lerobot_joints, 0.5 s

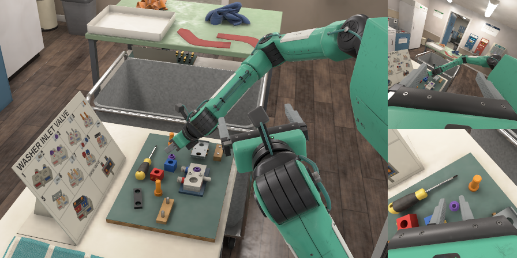R joints 28 61 -60 98 16 -68 -82, 555 -503 67, 43 -45 -78, -72 -69 0, 30. L joints 44 22 -6 109 -66 86 -19, 518 123 595, -14 -99 -7, -97 12 21, 110. Torso joints 860. Base. Camera 786 742 1028, -20 -80 -57, -98 22 4
{"right_j1.pos": 27.8, "right_j2.pos": 61.1, "right_j3.pos": -60.2, "right_j4.pos": 98.1, "right_j5.pos": 16.3, "right_j6.pos": -67.8, "right_j7.pos": -81.7, "right_grip.pos": 27, "left_j1.pos": 44.1, "left_j2.pos": 22.2, "left_j3.pos": -5.5, "left_j4.pos": 108.8, "left_j5.pos": -65.6, "left_j6.pos": 85.6, "left_j7.pos": -19.1, "left_grip.pos": 100, "t1.pos": 860.1, "forward.pos": 0.0, "left.pos": 0.0, "turn_left.pos": 0.0}

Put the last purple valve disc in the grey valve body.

{"right_j1.pos": 26.9, "right_j2.pos": 59.6, "right_j3.pos": -60.8, "right_j4.pos": 95.5, "right_j5.pos": 14.7, "right_j6.pos": -65.7, "right_j7.pos": -81.2, "right_grip.pos": 27, "left_j1.pos": 44.1, "left_j2.pos": 22.2, "left_j3.pos": -5.5, "left_j4.pos": 108.8, "left_j5.pos": -65.6, "left_j6.pos": 85.6, "left_j7.pos": -19.1, "left_grip.pos": 100, "t1.pos": 860.1, "forward.pos": 0.0, "left.pos": -0.1, "turn_left.pos": 0.0}
